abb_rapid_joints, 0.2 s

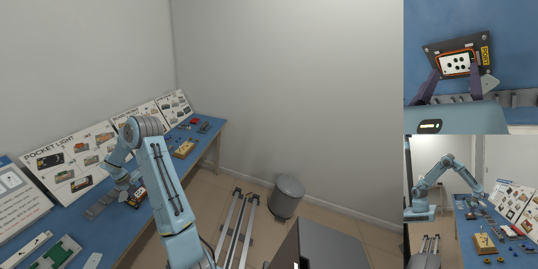R joints 38 45 28 102 -49 67 -11, 501 -175 47, -28 -4 -96, 0 100 -4, 61. Torso joints 481. Base. Camera -21 104 691, 38 -76 -52, -90 -44 0
MoveAbsJ [37.6,45.2,27.8,101.6,-49.2,67.3,-11.0], vmax, fine, tool0;
g_MoveTo 60.7;
Set_torso [481.0];
Set_base [0.0,0.0,0.0];

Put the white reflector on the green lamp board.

MoveAbsJ [38.1,45.3,28.2,101.4,-48.6,67.6,-11.7], vmax, fine, tool0;
Set_base [0.0,0.3,0.0];
